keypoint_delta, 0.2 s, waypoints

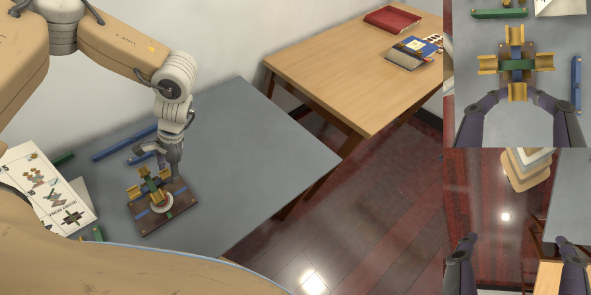R 401 280 123, 0 100 -1, -61 1 79, 126, tips 0 -74 146, 0 74 147. L -159 537 289, -25 95 -17, -57 -1 82, 25, tips 0 22 146, 0 -19 146. Base. Head 23 54. Camera 701, 0 82 58, 100 0 0

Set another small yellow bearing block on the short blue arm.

R500500500 L500500500497500504503500496t500502500i500498500 B500500500
